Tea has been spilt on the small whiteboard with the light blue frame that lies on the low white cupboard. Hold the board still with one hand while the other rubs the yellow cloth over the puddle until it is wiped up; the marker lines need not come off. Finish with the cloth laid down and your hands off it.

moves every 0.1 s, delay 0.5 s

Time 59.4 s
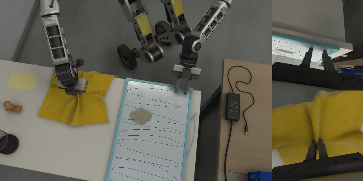C569 R430748345500600500598500482009e422660408 L543746342485571432598500479030e592684434

R508455496498498500500
R510451495498498500500
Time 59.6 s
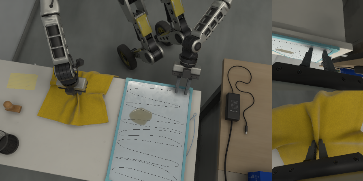C569 R430748345500600500598500482009e422659408 L543746342485571431598500479030e592684434

R512451494498498500500
R517453492498497500500e499497504
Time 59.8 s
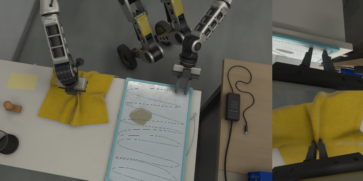C569 R431746345500600500598500482009e422659409 L543746342485571432598500479030e592684434

R522456490498497500500
R530462487497497500500
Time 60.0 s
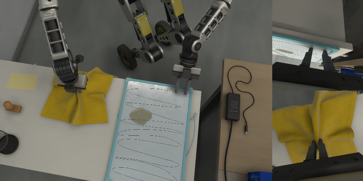C569 R433737344500600498599500483009e421656411 L543746342485571432598500479030e592684434

R536469484495496500500
R543479481494494500500
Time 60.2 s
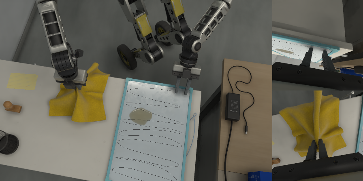C569 R435726343500600496599499485009e421653413 L543746342485571432598500479030e592684434

R545487480495494500500
R540494482496495500500
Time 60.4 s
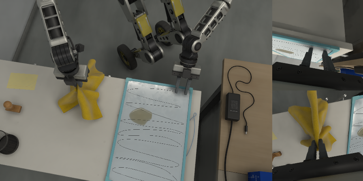C569 R441713341500600494599499488008e421652413 L543746342485571432598500479030e592684434

R534499484496497500500e526565464
R533501485496497500500e530547470
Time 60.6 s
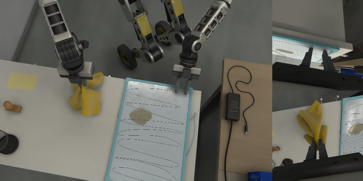C569 R446707339500600491599499490008e421653412 L543746342485571432598500479030e592684434

R540503482494496500500e528522475
R544512481494495500500e523509481
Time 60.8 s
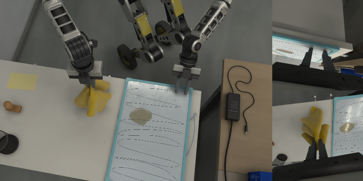C569 R456703335500599487600499495008e423657407 L543746342485571432598500479030e592684434

R540524483494495500500
R531536487496496500500
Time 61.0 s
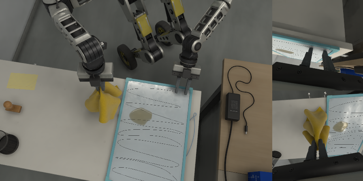C569 R464702331501599484600499498008e427670399 L543746342485571432598500479030e592684434

R518546492497497500500
R508550495498497500500
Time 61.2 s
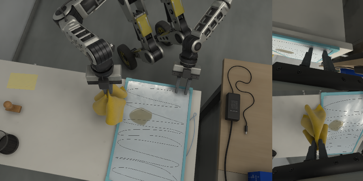C569 R474702327501598480600499501008e436682390 L543746342485571432598500479030e592684434

R502551498498498500500
R501549499498498500500
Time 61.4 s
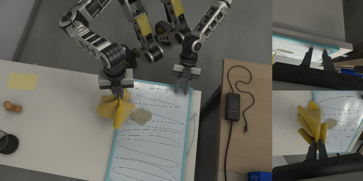C569 R483707323502597476600499505008e440684386 L543746342485571432598500479030e592684434

R500539500
R500529500499499500500
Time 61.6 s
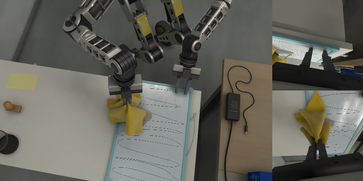C569 R487717321502596474600500507008e441688386 L543746342485571432598500479030e592684434

R500522500
R500518499
